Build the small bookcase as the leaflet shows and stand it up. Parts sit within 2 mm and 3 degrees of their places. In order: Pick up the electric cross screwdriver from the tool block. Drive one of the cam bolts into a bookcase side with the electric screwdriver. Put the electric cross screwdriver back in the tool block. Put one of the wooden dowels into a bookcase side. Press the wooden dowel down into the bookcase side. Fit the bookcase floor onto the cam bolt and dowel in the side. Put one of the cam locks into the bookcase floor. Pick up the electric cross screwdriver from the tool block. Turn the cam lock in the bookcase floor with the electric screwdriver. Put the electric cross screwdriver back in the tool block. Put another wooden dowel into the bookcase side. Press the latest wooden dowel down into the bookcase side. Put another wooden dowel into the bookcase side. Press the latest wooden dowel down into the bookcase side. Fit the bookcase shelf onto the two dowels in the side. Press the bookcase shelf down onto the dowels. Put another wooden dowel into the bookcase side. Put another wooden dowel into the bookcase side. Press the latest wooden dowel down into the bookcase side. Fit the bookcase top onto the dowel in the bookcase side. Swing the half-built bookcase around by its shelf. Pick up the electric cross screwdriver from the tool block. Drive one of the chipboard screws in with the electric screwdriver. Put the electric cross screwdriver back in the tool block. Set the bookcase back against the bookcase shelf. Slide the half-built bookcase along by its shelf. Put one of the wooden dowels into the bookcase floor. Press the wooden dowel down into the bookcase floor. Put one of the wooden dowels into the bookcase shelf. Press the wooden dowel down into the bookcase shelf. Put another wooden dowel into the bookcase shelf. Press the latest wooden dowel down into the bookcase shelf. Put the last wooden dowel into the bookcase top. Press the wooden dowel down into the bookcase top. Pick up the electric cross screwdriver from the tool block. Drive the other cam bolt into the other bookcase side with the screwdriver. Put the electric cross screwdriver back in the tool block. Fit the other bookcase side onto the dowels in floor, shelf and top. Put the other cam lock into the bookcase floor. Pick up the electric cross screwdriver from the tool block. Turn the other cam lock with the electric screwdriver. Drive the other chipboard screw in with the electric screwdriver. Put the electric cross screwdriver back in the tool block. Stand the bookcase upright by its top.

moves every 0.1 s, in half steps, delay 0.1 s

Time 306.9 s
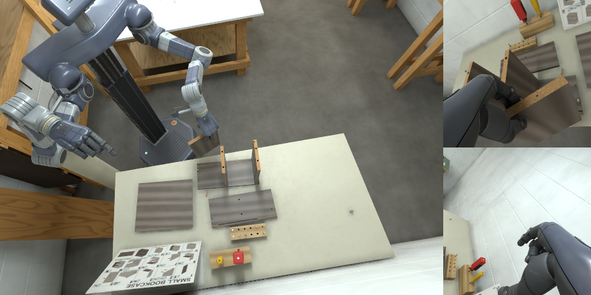C566 R405649315541586469582451472051t515502625i515592625m506544574r490541566l478539559e326686332 L468737368491599508442488580008t514466624i524442625m506442625r490457556l478459551e462708459

L495500474502462502500e482484458
L493500475502462500500e480484456
L491500475500462500500e478486457
L489500475500464500500e474486455
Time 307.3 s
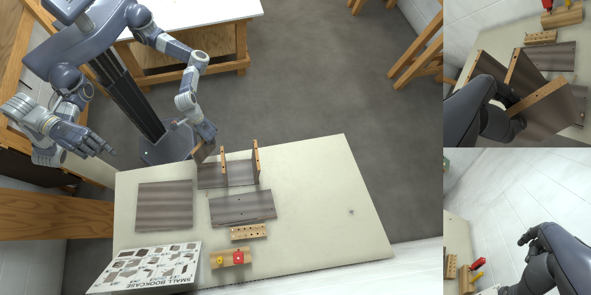C566 R405649315541586469582451472051t515502625i515592625m506544574r490541566l478539559e326686332 L467738361488599506421487560008t514466624i524442625m506443625r490457556l478459551e458705449

L487502478502464498500e470486454
L485504476499462496500e465488452
L483504476499462496500e461486449
L479504477501462494500e455482448
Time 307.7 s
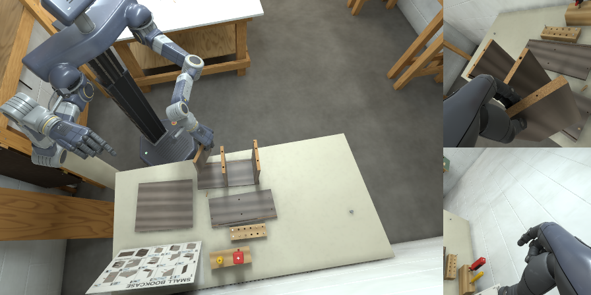C566 R405649315541586469582451472051t515502625i515592625m506544574r490541566l478539559e326686332 L464739355489599502407489535008t514466624i524442625m506443625r490457556l478459551e451702439

L475506477501464492500e451482448
L473506477498464488500e445486449
L471506478498466488500e439484450
L474504483500472488500
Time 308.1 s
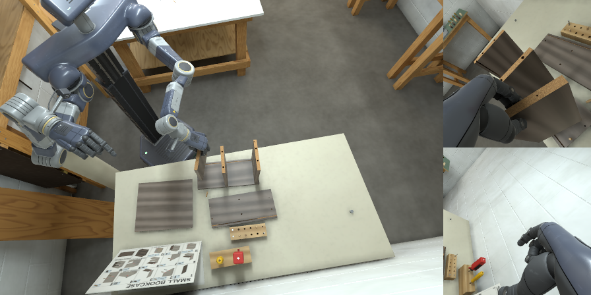C566 R405649315541586469582451472051t515502625i515592625m506544574r490541566l478539559e326686332 L459741349495600500400495508008t514466624i524442625m506443625r490457556l478459551e439699428

L478502489501480490500
L487500496499490494500
L496496503498496498500
Li494527485
